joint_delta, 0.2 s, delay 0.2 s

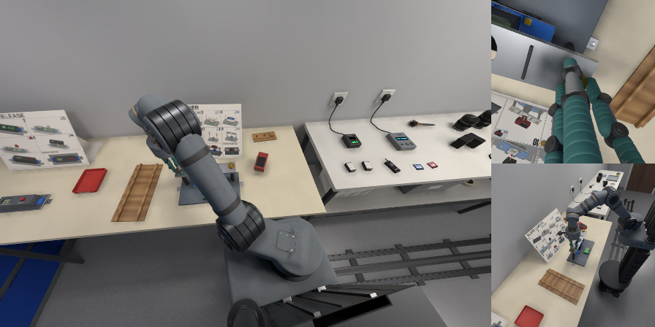R joints -60 29 34 85 -20 71 135, 489 347 149, 0 -1 -100, -84 54 0, 27. Torso joints 795. Base. Head -13 54. Camera 12 151 760, 58 -14 -80, -23 -97 0

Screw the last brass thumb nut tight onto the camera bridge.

R494508505491499505561490 B500500500
